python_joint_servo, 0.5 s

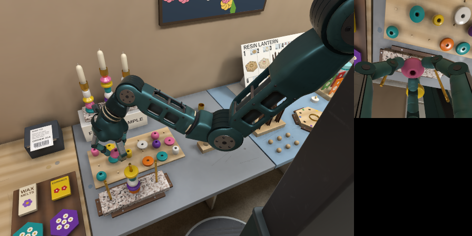R joints -75 20 96 13 -78 162, 182 458 159, 0 0 -100, 8 -100 0, 34, tips 0 -25 151, 22 12 151, -22 13 152. Torso joints 778. Base. Camera -283 315 730, 73 -7 -68, -7 -100 3
arm.servo_j([-1.302, 0.356, 1.673, 0.225, -1.368, 2.820])
arm.gripper.move(0.034)
arm.move_thumb(0.000, -0.025, 0.151)
arm.move_index(0.022, 0.012, 0.151)
arm.move_middle(-0.022, 0.013, 0.152)
torso.move(0.778)
base.move(0.000, 0.000, 0.000)

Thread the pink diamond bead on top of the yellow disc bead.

arm.servo_j([-1.332, 0.363, 1.945, 0.428, -1.729, 2.643])
arm.gripper.move(0.019)
arm.move_thumb(0.000, -0.012, 0.146)
arm.move_index(0.005, 0.003, 0.143)
arm.move_middle(-0.006, 0.003, 0.144)
